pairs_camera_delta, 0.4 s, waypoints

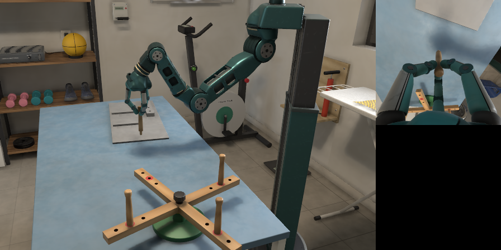R -189 -55 1349, -2 92 40, 100 1 1, 8, tips 0 -12 152, 12 7 152, -11 6 152. Base. Camera 673, 2 -92 -40

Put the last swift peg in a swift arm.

position x=+27 y=+57 z=-140 rotation rx=+0.2 ry=-13.1 rz=-5.6 grip=-8 thumb thumb_x=+0 thumb_y=+12 thumb_z=-6 index index_x=-15 index_y=-9 index_z=-9 middle middle_x=+16 middle_y=-10 middle_z=-10 | base forward=+0 left=+0 turn_left=+0.0
